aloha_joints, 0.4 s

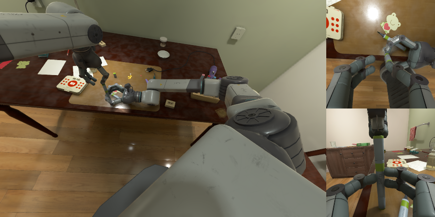R joints 49 61 -66 100 -147 -20 -63, 606 -130 77, 67 75 -1, 75 -67 0, 10, tips 0 -14 129, 12 13 130, -12 13 130. L joints 120 -6 -111 70 116 -74 118, 616 -120 162, 0 -2 -100, -66 -75 2, 20, tips 0 18 145, 12 -19 147, -12 -18 146. Torso joints 181. Camera 161 -52 583, 34 -43 -84, -64 -76 13
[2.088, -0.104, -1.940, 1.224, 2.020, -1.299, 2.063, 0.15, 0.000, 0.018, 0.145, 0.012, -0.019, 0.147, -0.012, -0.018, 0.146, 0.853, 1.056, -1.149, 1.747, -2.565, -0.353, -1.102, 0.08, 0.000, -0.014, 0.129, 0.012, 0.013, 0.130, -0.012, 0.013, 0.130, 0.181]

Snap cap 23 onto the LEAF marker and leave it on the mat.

[2.068, -0.120, -1.973, 1.228, 1.998, -1.277, 2.081, 0.30, 0.000, 0.036, 0.151, 0.012, -0.019, 0.147, -0.012, -0.019, 0.146, 0.855, 1.059, -1.148, 1.751, -2.563, -0.349, -1.101, 0.00, 0.000, -0.007, 0.125, 0.012, 0.005, 0.125, -0.012, 0.006, 0.127, 0.179]
